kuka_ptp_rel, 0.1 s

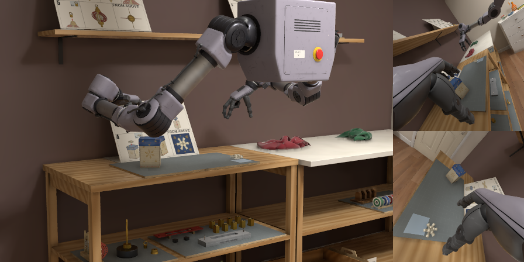R joints 40 31 59 -120 89 99, 605 -351 208, 13 -5 -99, 40 92 0, 96, tips 15 -12 123, 25 101 126, 5 106 125, -11 40 66, -27 38 59. L joints 15 38 85 -85 79 109, 491 267 231, 16 -39 -91, -34 84 -42, 96, tips 15 12 123, 26 -106 124, 5 -106 125, -16 -106 122, -40 -101 104. Torso joints 590. Base. Camera -1280 1397 443, 78 -62 -12, -62 -78 0

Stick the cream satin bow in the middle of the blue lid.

R: PTP_REL {A1 0.14, A2 0.02, A3 -0.16, A4 -0.04, A5 0.02, A6 -0.10}
L: PTP_REL {A1 0.08, A2 -0.13, A3 -0.03, A4 -0.10, A5 0.02, A6 0.02}
SET_base({forward -0.8, left -9.9, turn_left 0.89})
